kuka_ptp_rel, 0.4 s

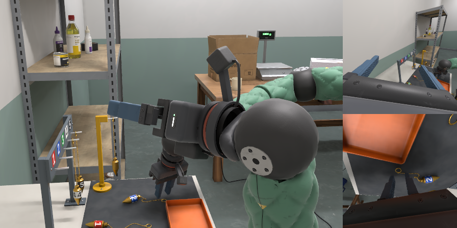R joints 81 21 -98 82 -118 76 -90, 915 -13 32, 31 -13 -94, 39 92 0, 28. L joints 34 4 34 137 42 -96 142, 661 434 452, 97 -24 -7, -25 -92 -31, 110. Torso joints 691. Camera 370 860 609, 48 -82 -29, -86 -51 0

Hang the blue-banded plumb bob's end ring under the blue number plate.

R: PTP_REL {A1 -0.92, A2 -0.34, A3 -0.45, A4 -0.87, A5 -0.70, A6 -0.97, A7 0.07}
